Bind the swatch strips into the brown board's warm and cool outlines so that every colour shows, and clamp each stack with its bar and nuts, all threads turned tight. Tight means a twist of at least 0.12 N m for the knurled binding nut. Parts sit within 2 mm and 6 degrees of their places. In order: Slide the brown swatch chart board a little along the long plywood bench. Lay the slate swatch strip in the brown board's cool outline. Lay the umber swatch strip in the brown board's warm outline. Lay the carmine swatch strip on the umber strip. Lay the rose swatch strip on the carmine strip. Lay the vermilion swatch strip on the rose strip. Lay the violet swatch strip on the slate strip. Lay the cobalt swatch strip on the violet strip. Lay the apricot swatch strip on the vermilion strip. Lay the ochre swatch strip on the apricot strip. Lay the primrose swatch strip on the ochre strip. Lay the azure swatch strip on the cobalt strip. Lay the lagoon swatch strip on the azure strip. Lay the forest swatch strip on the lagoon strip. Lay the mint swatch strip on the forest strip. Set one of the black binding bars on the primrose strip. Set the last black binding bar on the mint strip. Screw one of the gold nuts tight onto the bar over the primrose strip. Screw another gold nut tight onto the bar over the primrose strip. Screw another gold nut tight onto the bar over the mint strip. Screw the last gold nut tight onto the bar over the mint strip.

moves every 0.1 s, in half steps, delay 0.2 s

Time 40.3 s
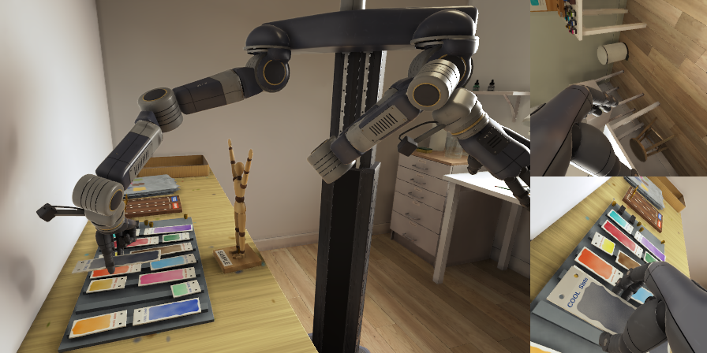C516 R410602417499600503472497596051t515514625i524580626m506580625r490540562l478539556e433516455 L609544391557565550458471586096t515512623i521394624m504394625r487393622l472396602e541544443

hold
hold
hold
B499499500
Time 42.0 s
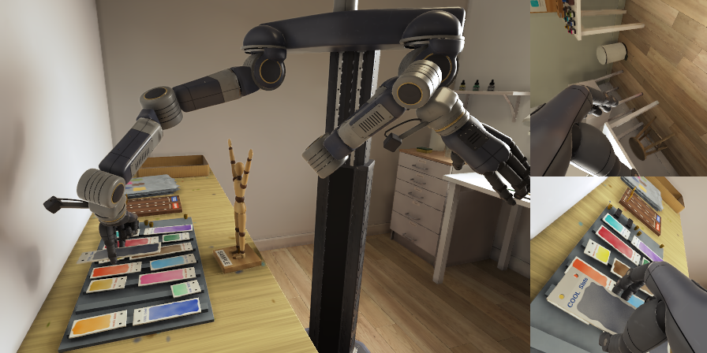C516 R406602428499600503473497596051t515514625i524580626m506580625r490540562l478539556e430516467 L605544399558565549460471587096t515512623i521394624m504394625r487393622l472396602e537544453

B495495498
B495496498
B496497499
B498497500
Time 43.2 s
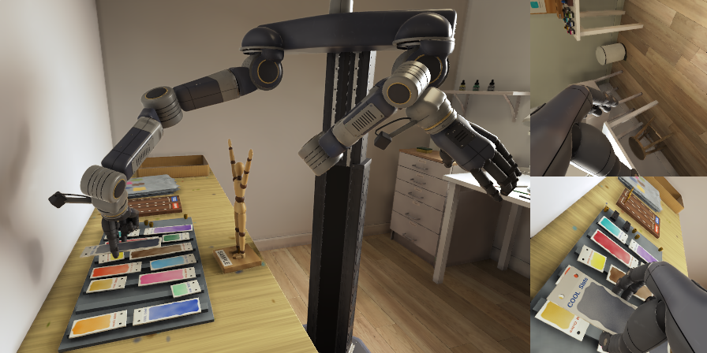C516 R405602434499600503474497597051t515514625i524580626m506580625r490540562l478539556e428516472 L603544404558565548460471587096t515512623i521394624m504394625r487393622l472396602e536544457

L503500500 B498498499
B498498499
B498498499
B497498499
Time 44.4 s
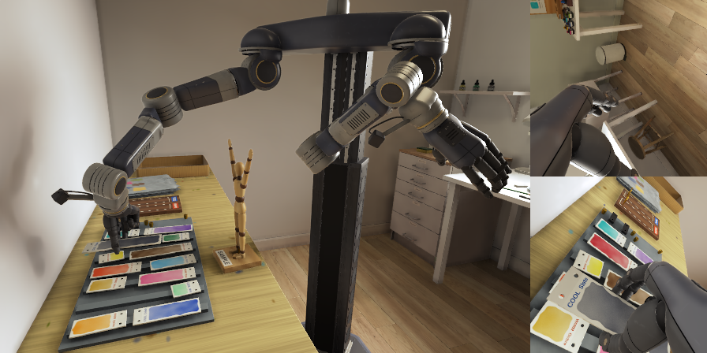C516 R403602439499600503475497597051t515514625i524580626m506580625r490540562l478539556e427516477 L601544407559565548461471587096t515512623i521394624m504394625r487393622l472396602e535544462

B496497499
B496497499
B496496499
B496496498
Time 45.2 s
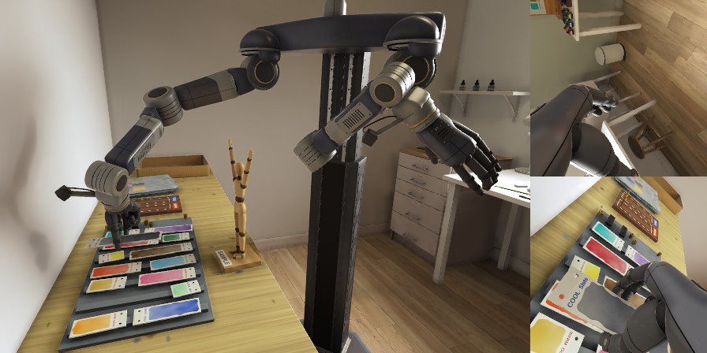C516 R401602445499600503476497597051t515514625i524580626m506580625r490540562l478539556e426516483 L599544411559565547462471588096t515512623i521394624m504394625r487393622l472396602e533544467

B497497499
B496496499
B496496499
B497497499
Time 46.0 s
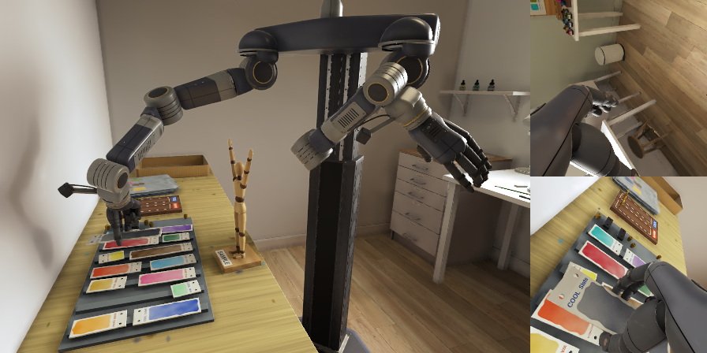C516 R400602450499600503476497597051t515514625i524580626m506580625r490540562l478539556e425516488 L598544415560565547462471588096t515512623i521394624m504394625r487393622l472396602e532544471

B497497499
B497498499
B498498499
B498498500
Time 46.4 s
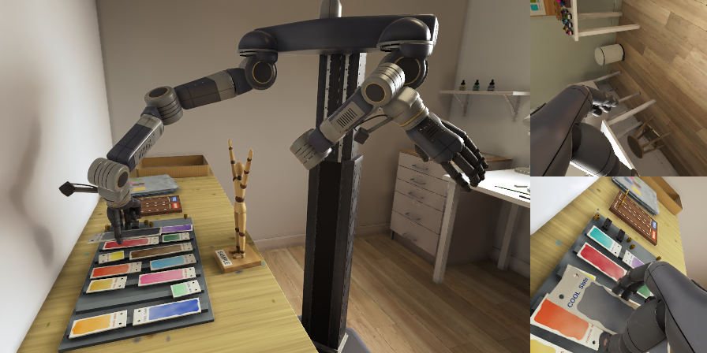C516 R399602453500600503476497597051t515514625i524580626m506580625r490540562l478539556e424516490 L597544417560565547463471588096t515512623i521394624m504394625r487393622l472396602e531544473

B498498500
B498498499
hold
B499499500
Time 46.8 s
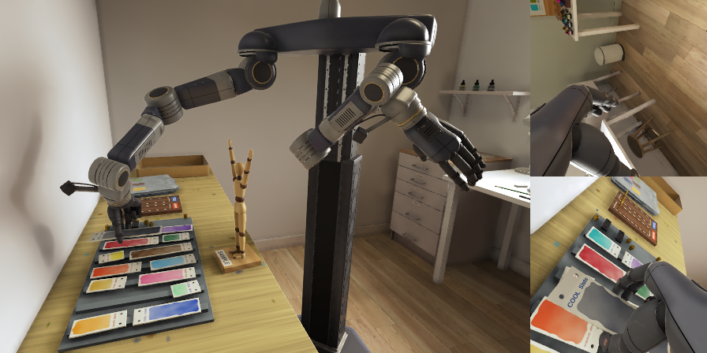C516 R399602454500600503477497597051t515514625i524580626m506580625r490540562l478539556e424516491 L597544418560565547463471588096t515512623i521394624m504394625r487393622l472396602e531544474

hold
hold
B500500500
B499499500
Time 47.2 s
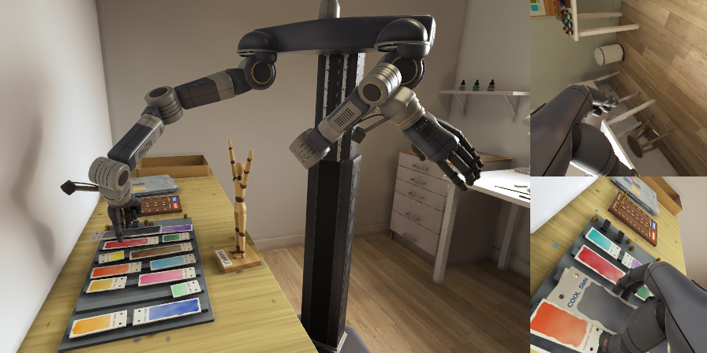C516 R399602454500600503477497597051t515514625i524580626m506580625r490540562l478539556e424516492 L596544419560565547463471588096t515512623i521394624m504394625r487393622l472396602e531544474

hold
B499499499
B498498499
B497497499
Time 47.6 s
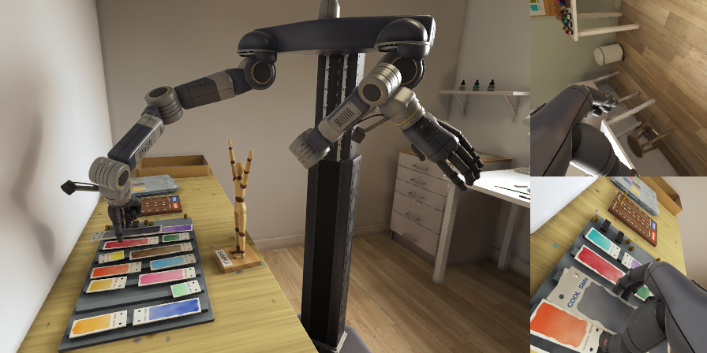C516 R399602455500600503477497597051t515514625i524580626m506580625r490540562l478539556e423516492 L596544419560565547463471588096t515512623i521394624m504394625r487393622l472396602e531544475

B496496499
B495496498
B495495498
B494494499
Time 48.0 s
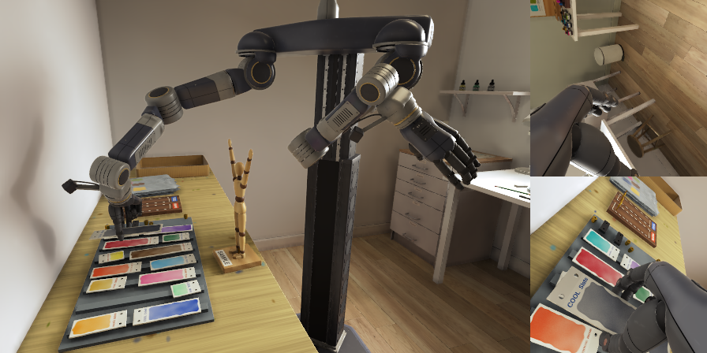C516 R398602458500600503477497597051t515514625i524580626m506580625r490540562l478539556e423516495 L595544421560565546463471588096t515512623i521394624m504394625r487393622l472396602e530544477

B494494499
B493494498
B493493497
B493493498
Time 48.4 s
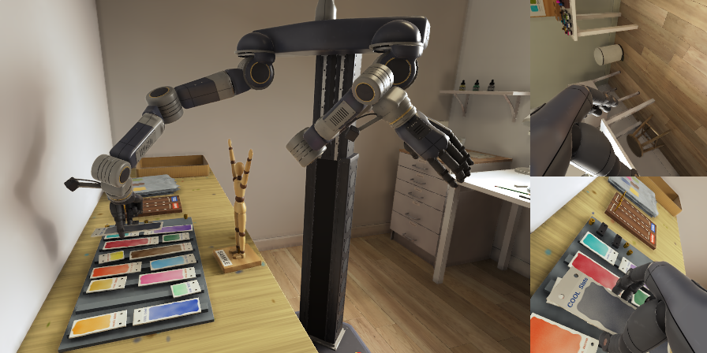C516 R397602462500600503478497597051t515514625i524580626m506580625r490540562l478539556e422516499 L594544424560565546464471589096t515512623i521394624m504394625r487393622l472396602e529544481

B493493498
B492493498
B492492497
B493493498
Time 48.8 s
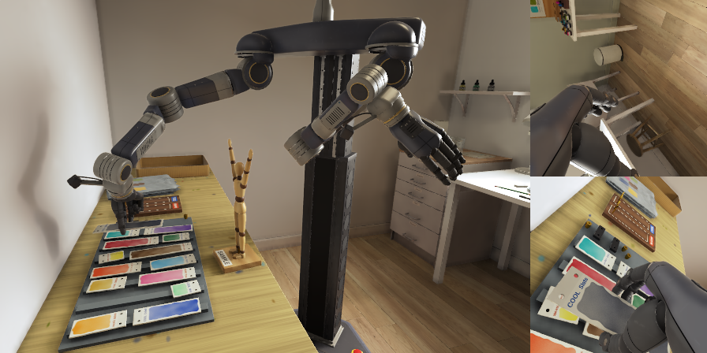C516 R395602468500600503478497598051t515514625i524580626m506580625r490540562l478539556e421516504 L592544428561565546464471589096t515512623i521394624m504394625r487393622l472396602e528544485

B493493498
B493493498
B493493498
B494494498
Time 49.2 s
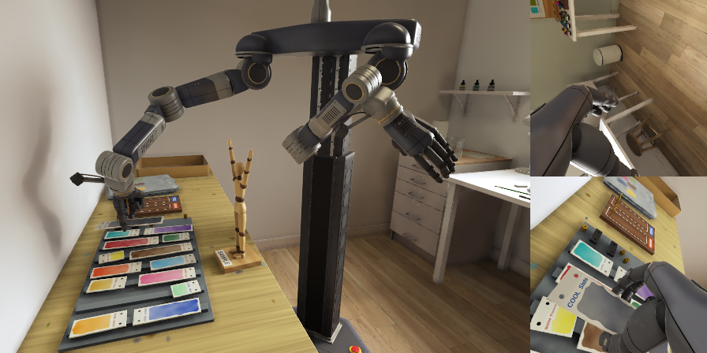C516 R394602473500600503479497598051t515514625i524580626m506580625r490540562l478539556e420516510 L591544432561565545465471589096t515512623i521394624m504394625r487393622l472396602e526544490

B495495498
B495496498
B495496499
B496496499
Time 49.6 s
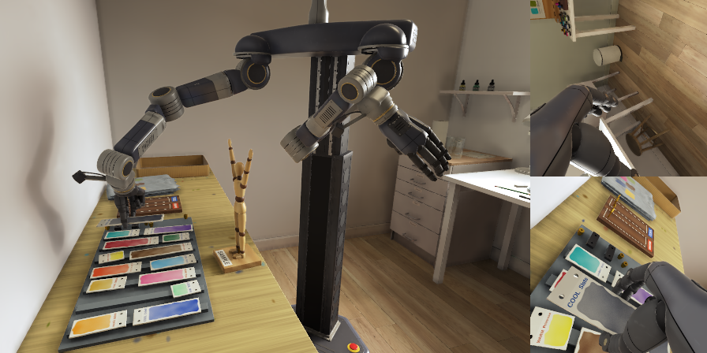C516 R393602477500600503480497598051t515514625i524580626m506580625r490540562l478539556e419516514 L589544436561565545465471589096t515512623i521394624m504394625r487393622l472396602e525544493

B498497499
B498498499
hold
B498498500
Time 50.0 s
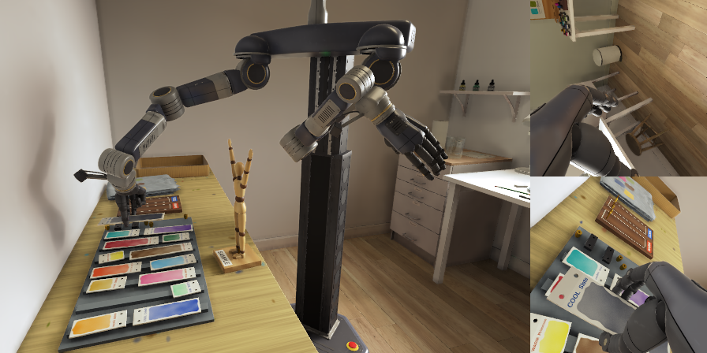C516 R392602480500600503480497598051t515514625i524580626m506580625r490540562l478539556e418516516 L588544437561565545466471589096t515512623i521394624m504394625r487393622l472396602e525544495

B491492498
B480481494
R501496508497500500500 B472473491
B472472491
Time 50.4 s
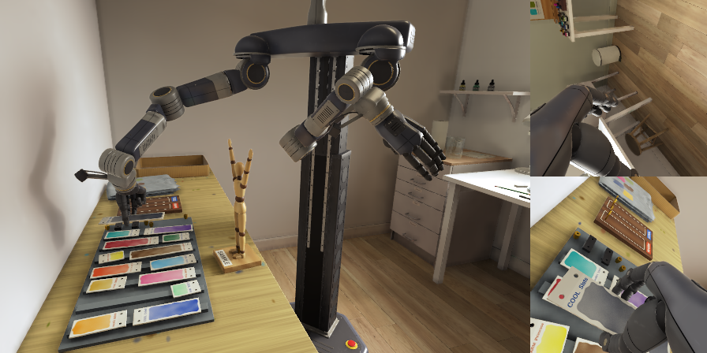C516 R391602487499600504481496598051t515514625i524580626m506580625r490540562l478539556e417516523 L587545442561565545467470589096t515512623i521394624m504394625r487393622l472396602e523544501

R497500510 B478479493
B489490497
hold
hold
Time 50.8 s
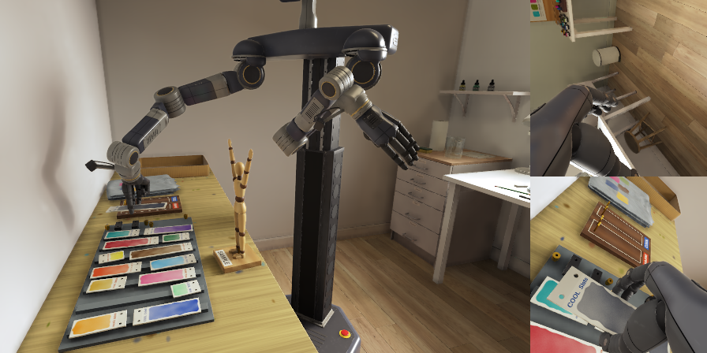C516 R386602505500600501483499599051t515514625i524580626m506580625r490540562l478539556e414516539 L581543458563566542468472591096t515512623i521394624m504394625r487393622l472396602e520544514

hold
hold
hold
hold
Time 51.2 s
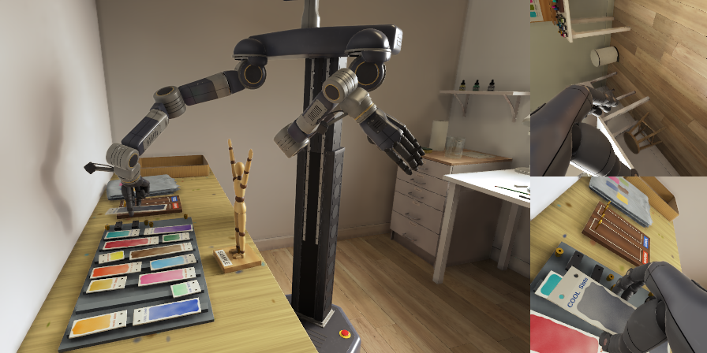C516 R388602500499600503482497598051t515514625i524580626m506580625r490540562l478539556e414516537 L583545452562565543468471590096t515512623i521394624m504394625r487393622l472396602e520544513

hold
hold
hold
R498496513
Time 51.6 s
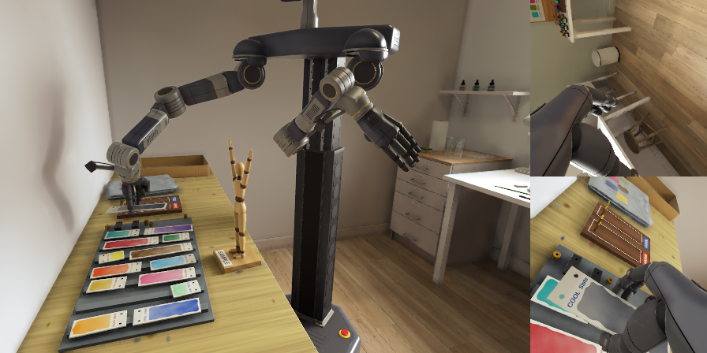C516 R387602501499600503482497598051t515514625i524580626m506580625r490540562l478539556e414516538 L582544454562565543468471590096t515512623i521394624m504394625r487393622l472396602e520544513

R492496536
R484494557500498500500
R478492573500496500500
R474492585499496502500e486482571
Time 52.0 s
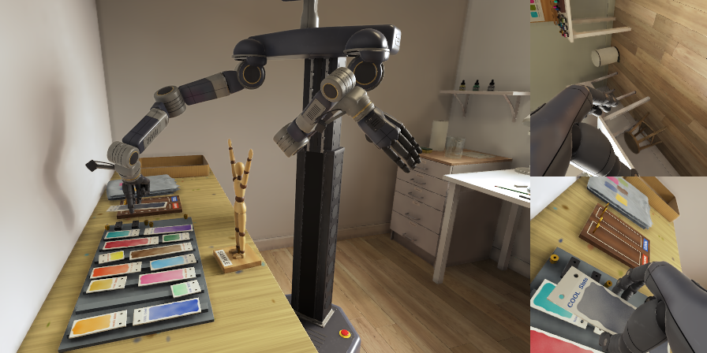C516 R385601508499600503482497598051t515514625i524580626m506580625r490540562l478539556e413515544 L583544454562565543468471590096t515512623i521394624m504394625r487393622l472396602e520544514

R474492592500494503500
R472490595502494501500
R472490595502494501500
R472490595e505478572
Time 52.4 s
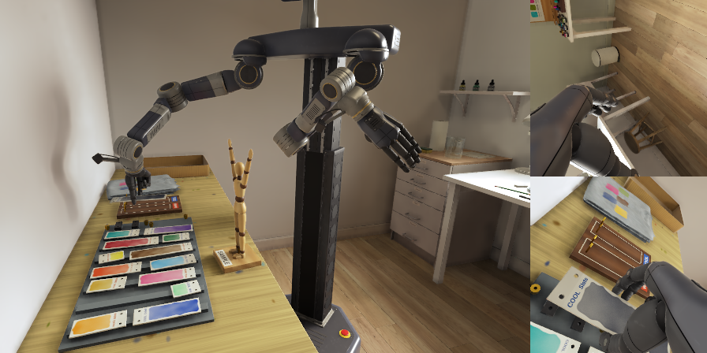C516 R379600528498600503478497597051t515514625i524580626m506580625r490540562l478539556e411511562 L582544454562565543468471590096t515512623i521394624m504394625r487393622l472396602e520544513

R473490596502496501500e509474570
R473490596502494501500e513476568
R472490595502494501500e515476562
R472490595500494503500
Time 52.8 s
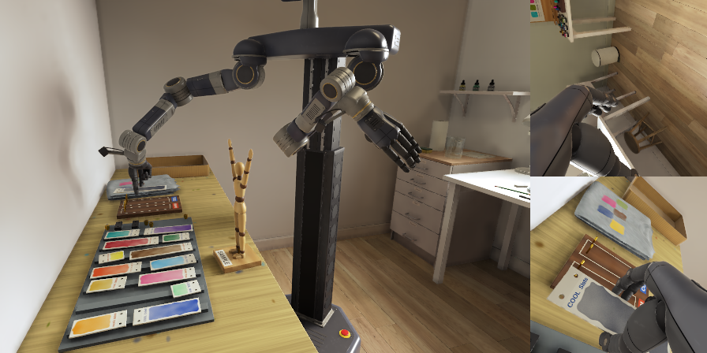C516 R373598549498600503474496596051t515514625i524580626m506580625r490540562l478539556e414506578 L582544454562565543468471590096t515512623i521394624m504394625r487393622l472396602e520544513

R472490595
R472490595502496501500
R472490595502494501500e520482544
R475492587e521482539
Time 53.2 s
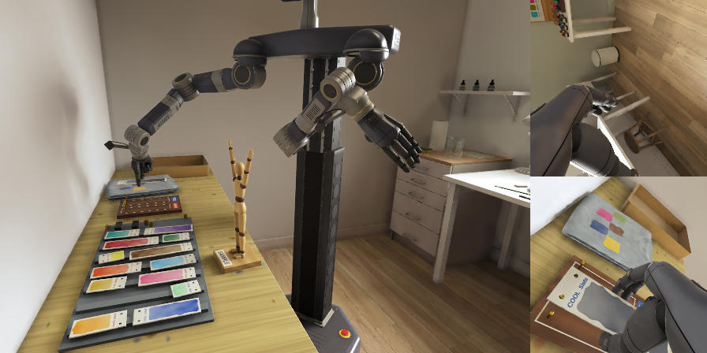C516 R366597570496600503470496595051t515514625i524580626m506580625r490540562l478539556e419502591 L583544454562565543468471590096t515512623i521394624m504394625r487393622l472396602e520544513

R477492577500496503500e520488534
R484494557e514496522
R489494539e511498515
R496496519500500500500e504500505
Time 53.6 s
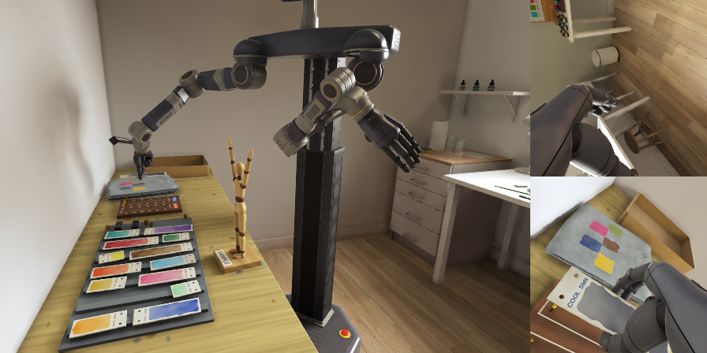C516 R361595588495600504467495594051t515514625i524580626m506580625r490540562l478539556e423499598 L582544454562565543468471590096t515512623i521394624m504394625r487393622l472396602e520544513

hold
R503498500
hold
R503500500
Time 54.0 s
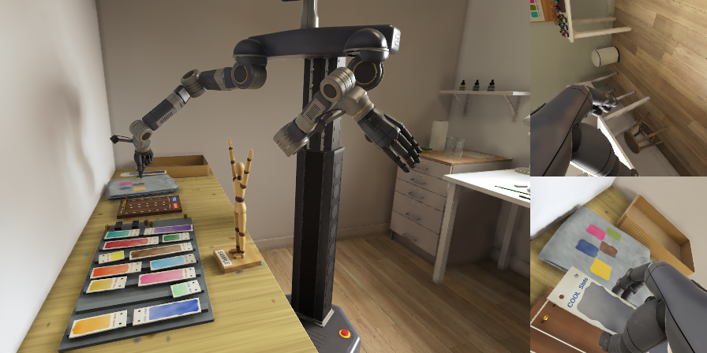C516 R360595590496600504467495594051t515514625i524580626m506580625r490540562l478539556e423499599 L582544454562565543468471590096t515512623i521394624m504394625r487393622l472396602e520544513

R503508500e500510500 L503508502e500510503
R503522500e500524500 L503524502e500524503
R503536500e500538500 L503538500e500538503
R502546501e500546497 L503548500e507546507
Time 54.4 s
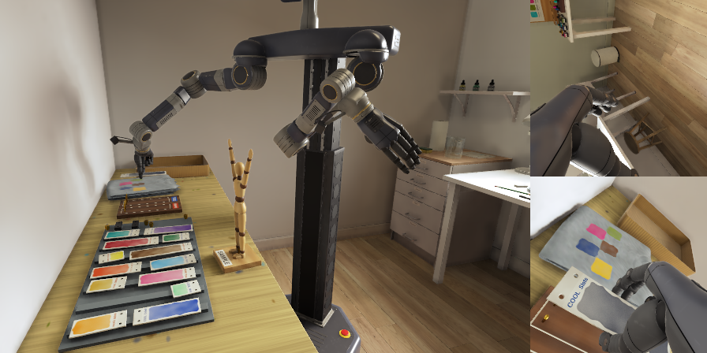C516 R360598590496600504467495594051t515514625i524580626m506580625r490540562l478539556e423502599 L583547454562565543468471590096t515512623i521394624m504394625r487393622l472396602e521546514

R502546501e500546497 L503548500e507544507
R503540500e500542500 L504544501e504540505
R503536500e500538500 L503540502e500538503
R503536500e500538500 L502538501e499540502
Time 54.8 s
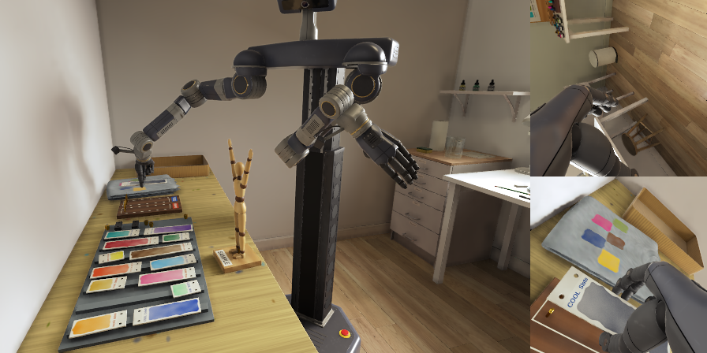C516 R360608590496600504467495594051t515514625i524580626m506580625r490540562l478539556e423512598 L583557454563565543468471590096t515512623i521394624m504394625r487393622l472396602e522556515

R502536501e500538500 L503538500e498540499
R502528501e500534503 L503530500e492536494
R502514501e502520504 L503516500e489522492
Le493508495
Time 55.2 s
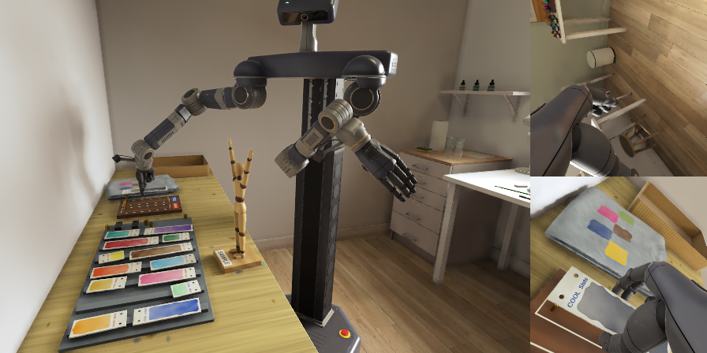C516 R360617590496600504467495594051t515514625i524580626m506580625r490540562l478539556e423520598 L582565454562565543468471590096t515512623i521394624m504394625r487393622l472396602e521564514

hold
R504498501
hold
hold
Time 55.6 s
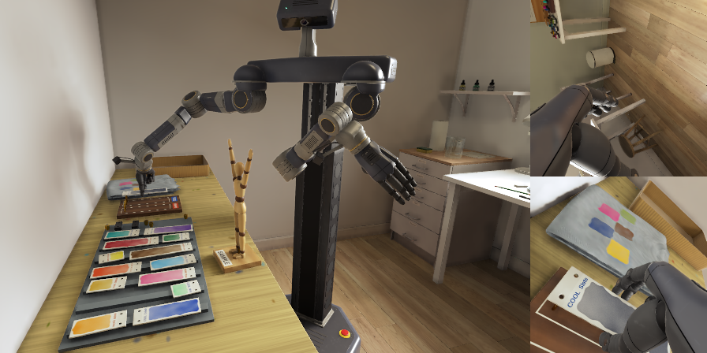C516 R360617590496600504467495594051t515514625i524580626m506580625r490540562l478539556e423521599 L583565454562565543468471590096t515512623i521394624m504394625r487393622l472396602e520565513

R502502501
R504506501
R504506501
R504506501
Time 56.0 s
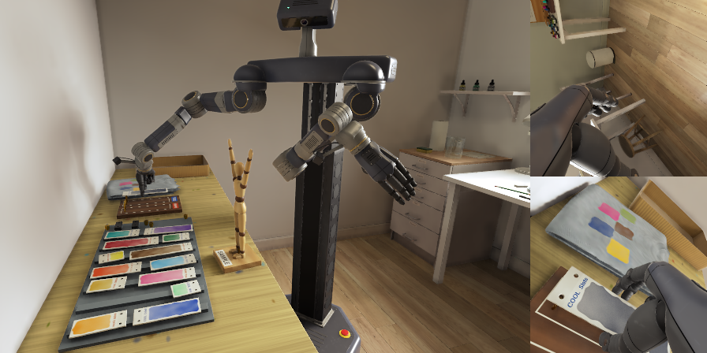C516 R361618590496600504467495594051t515514625i524580626m506580625r490540562l478539556e423521599 L582565454562565543468471590096t515512623i521394624m504394625r487393622l472396602e520565513

R503504500
R503502500
hold
R500502503
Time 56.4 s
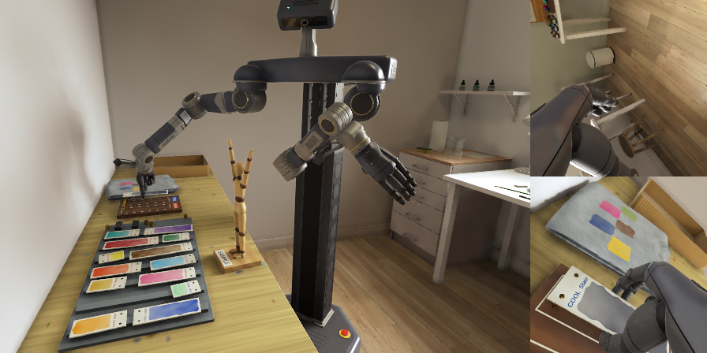C516 R361619590496600504467495594051t515514625i524580626m506580625r490540562l478539556e423522598 L582565454562565543468471590096t515512623i521394624m504394625r487393622l472396602e520565513

hold
R503502500
hold
hold
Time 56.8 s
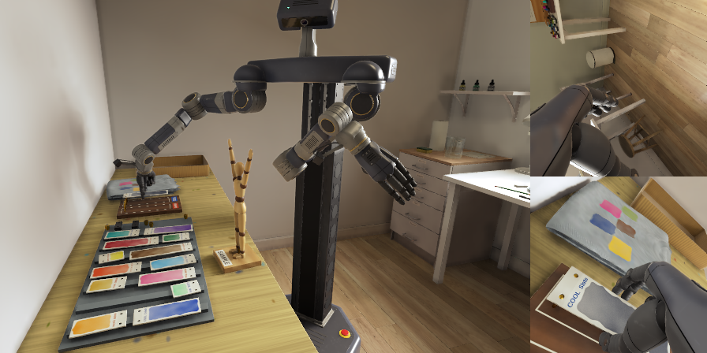C516 R361620590496600504467495594051t515514625i524580626m506580625r490540562l478539556e423523598 L582565454562565543468471590096t515512623i521394624m504394625r487393622l472396602e520565513

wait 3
R502496501
hold
R502498501
hold
hold
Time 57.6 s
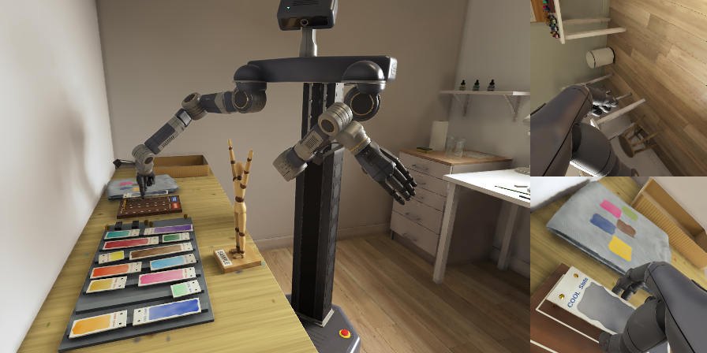C516 R361620590496600504467495594051t515514625i524580626m506580625r490540562l478539556e423523598 L582565454562565543468471590096t515512623i521394624m504394625r487393622l472396602e520565513

R502504501
R504510501
R503510500
R501508498
R502506501
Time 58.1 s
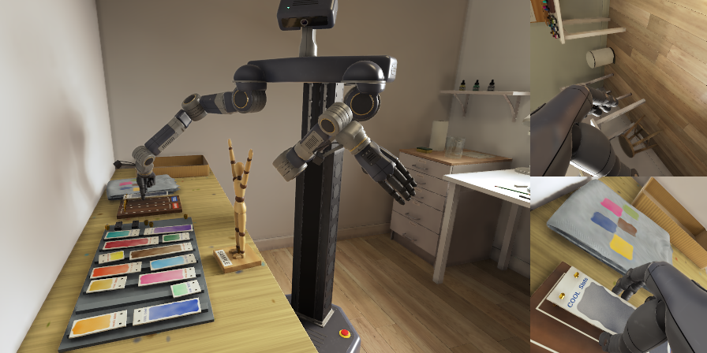C516 R361622590496600504467495594051t515514625i524580626m506580625r490540562l478539556e423524598 L582565454562565543468471590096t515512623i521394624m504394625r487393622l472396602e520565513

R503506502
R505506503
R504508501
R503508500
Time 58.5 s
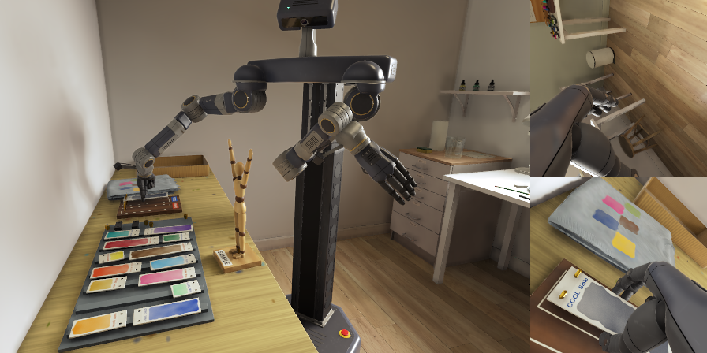C516 R361623590496600504467495594051t515514625i524580626m506580625r490540562l478539556e423526597 L582565454562565543468471590096t515512623i521394624m504394625r487393622l472396602e520565513

R503506500t500503500m500499500l500501499
R503504500t500501500i500499500l500500499
R503502500t500499500i500501500m500501500l500500501
Rt500498500i500502500m500502500l500499501
